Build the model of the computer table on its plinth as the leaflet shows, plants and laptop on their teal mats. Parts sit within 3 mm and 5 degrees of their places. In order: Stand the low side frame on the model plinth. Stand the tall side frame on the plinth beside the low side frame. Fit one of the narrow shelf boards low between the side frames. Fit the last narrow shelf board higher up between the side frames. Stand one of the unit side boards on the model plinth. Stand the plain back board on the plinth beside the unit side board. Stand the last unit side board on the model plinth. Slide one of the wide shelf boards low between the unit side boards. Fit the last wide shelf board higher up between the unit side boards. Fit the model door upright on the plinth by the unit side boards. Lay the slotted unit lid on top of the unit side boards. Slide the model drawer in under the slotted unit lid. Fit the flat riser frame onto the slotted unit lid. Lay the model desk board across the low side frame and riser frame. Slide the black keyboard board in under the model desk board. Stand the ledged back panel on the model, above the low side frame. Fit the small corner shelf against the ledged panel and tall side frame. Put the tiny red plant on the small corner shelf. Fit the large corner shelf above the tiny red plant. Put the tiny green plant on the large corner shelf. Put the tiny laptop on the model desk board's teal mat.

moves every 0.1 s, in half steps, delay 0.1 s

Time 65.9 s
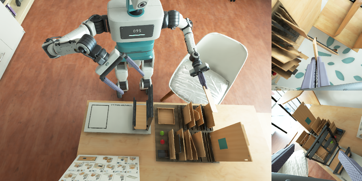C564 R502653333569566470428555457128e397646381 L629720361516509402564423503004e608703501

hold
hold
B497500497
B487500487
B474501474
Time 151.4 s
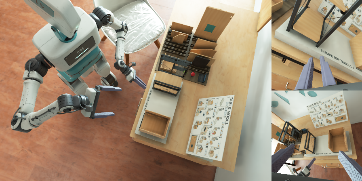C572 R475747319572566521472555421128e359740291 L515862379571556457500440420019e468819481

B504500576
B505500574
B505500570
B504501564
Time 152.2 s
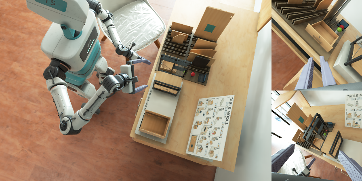C572 R510747358558566547506555416128e418740286 L524862429582556489531439427019e439819505

L500500498 B501500521
R499498498 B501500510
R499500496 L500498498
L500500498
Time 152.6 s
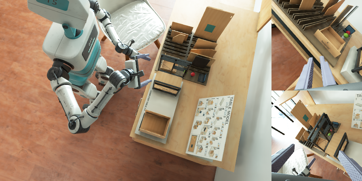C572 R514747364555566550510555417128e428740288 L523862436583556494536440429019e433819507

hold
hold
hold
L501500502498500500500
L507498512490498500500
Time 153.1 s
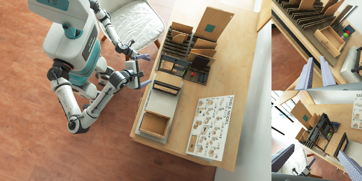C572 R514747364555566550510555417128e427741287 L523862435583556494535440429019e434819507

L515498524477494501500
L523498542460490503500
L532494557446486504500
L538492566438484502500
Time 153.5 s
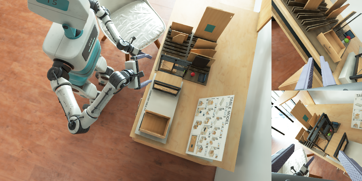C572 R514747363555566550510555417128e427741287 L526862439583555489538431438019e432816513

L541492571436482502500
L543492573434482503500
L543490573434482503500
L543490573434482503500
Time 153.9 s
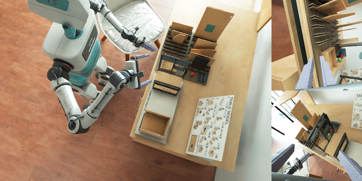C572 R514747363555566550510555417128e427741287 L536860456584547473546412489019e426807524

L543490573432482503500
L543488573432484503500
L542488575434484503500
L542486577434484503500
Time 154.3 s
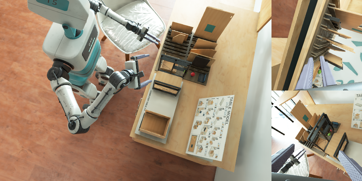C572 R514747363555566550510555417128e427741287 L545858473587532463546421540019e421808523

L542488577433486505500
L544488578433486505500
L541488579434486503500
L538488576437486504500
